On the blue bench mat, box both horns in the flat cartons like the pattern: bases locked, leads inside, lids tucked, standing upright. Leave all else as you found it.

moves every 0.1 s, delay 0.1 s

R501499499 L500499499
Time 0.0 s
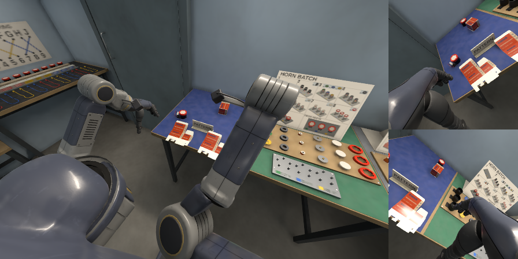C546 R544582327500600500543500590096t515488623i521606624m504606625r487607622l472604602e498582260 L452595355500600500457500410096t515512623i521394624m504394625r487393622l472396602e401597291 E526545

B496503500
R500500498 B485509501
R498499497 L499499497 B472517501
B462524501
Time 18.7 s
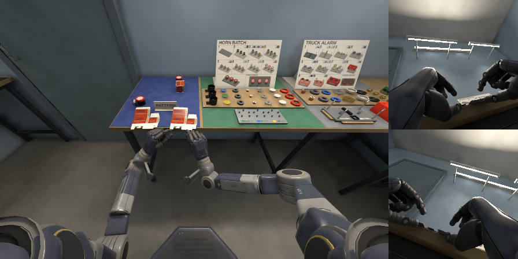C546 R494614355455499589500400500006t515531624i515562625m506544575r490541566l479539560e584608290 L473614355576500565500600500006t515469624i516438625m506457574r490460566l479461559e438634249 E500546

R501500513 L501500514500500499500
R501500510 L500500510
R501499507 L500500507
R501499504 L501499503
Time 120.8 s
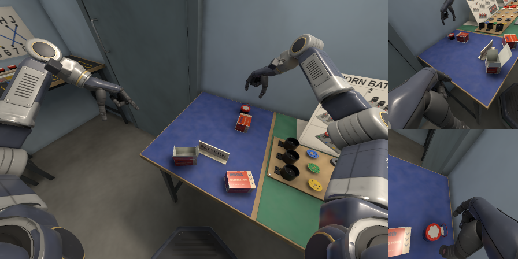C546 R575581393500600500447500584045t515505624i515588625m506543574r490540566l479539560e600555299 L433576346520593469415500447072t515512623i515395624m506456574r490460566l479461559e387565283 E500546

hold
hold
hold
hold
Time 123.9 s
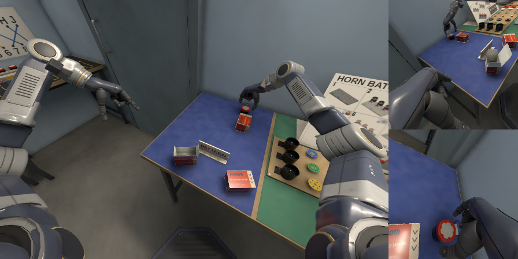C546 R573602394500600500446500584045t515505624i515588625m506543574r490540566l479539560e601567299 L434576346520593469415500447072t515512623i515395624m506456574r490460566l479461559e388565284 E500546

R500509499
R500505499
hold
hold
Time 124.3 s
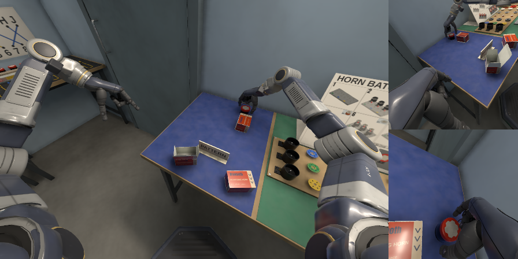C546 R573606394500600500446500584045t515505624i515588625m506543574r490540566l479539560e601569299 L434576346520593469415500447072t515512623i515395624m506456574r490460566l479461559e388565284 E500546

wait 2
Rt500505500i500495500
Rt500512500i500488500
Rt500512500i500488500
Rt500511500i500488500
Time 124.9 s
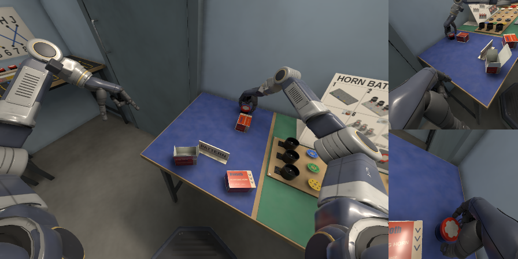C546 R573606394500600500446500584034t515512624i515580626m506543574r490540566l479539560e601569299 L434576346520593469415500447072t515512623i515395624m506456574r490460566l479461559e388565284 E500546

Rt500509500i499500500
Rt500501500i500497500l500500499
Rt501504499i501492498m500500498r500501498l500500498
Rt501506499i502486498m500500497r500500497l501500497
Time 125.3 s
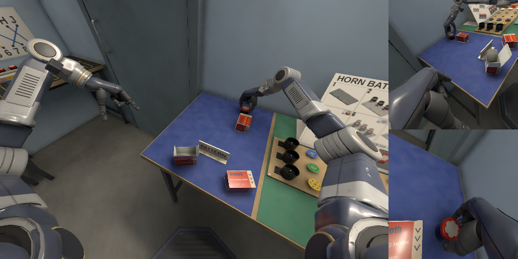C546 R573606394500600500446500584029t515517625i515578626m506543574r490540566l479539559e601569299 L434576346520593469415500447072t515512623i515395624m506456574r490460566l479461559e388565284 E500546

R500498499t500509499m500500497
R500493498t501513498i501488498m500500497r500500497l501501497
R500486498m500500497r500500497
R500475499m500500497l500500498
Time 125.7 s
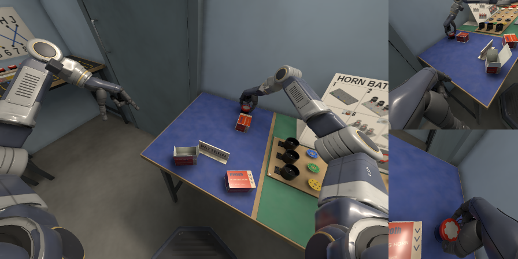C546 R573604394500600500446500584029t515515624i515575625m506543570r490540562l479540556e601569299 L434576346520593469415500447072t515512623i515395624m506456574r490460566l479461559e388565284 E500546

R498467498499500500500t501512498m500500497r500501497l500500498
R488467495498501499500
R477472492496503499500m500500497r500501497l500501498
R465479488495505499500e492482506
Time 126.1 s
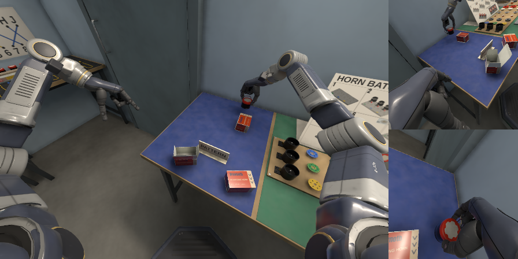C546 R569591393500600498447502585029t515516624i515575625m506543567r490541559l479540554e600563300 L434576346520593469415500447072t515512623i515395624m506456574r490460566l479461559e388565284 E500546

R456485485495506499500
R453487483496507498500m500501498r500501498l500501498
R454487483496508498500
R453487484496508498500
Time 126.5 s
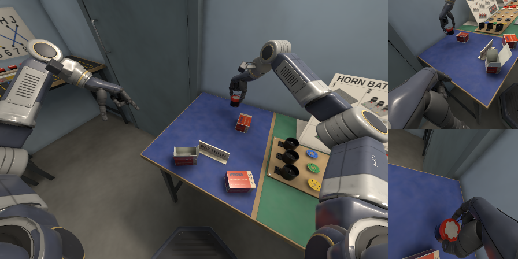C546 R550585386502600490456510589029t515516624i515575625m506544564r490541557l478541552e597556303 L434576346520593469415500447072t515512623i515395624m506456574r490460566l479461559e388565284 E500546

R453488484497509498500m500501499r500502499e479484511
R453492483497509498500e478484510
R453495482498509498500e476489510
R452497482499510498500e473491510
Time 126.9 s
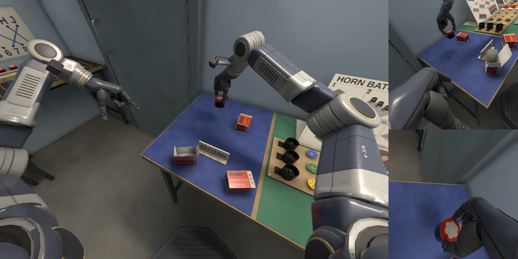C546 R529581379504599485469515594030t515516624i515575625m506545563r490543556l478542551e588550307 L434576346520593469415500447072t515512623i515395624m506456574r490460566l479461559e388565284 E500546

R452498483499510498500e469490510
R452498483500510498500e465489510
R453498482501511497500
R453498482502511497500
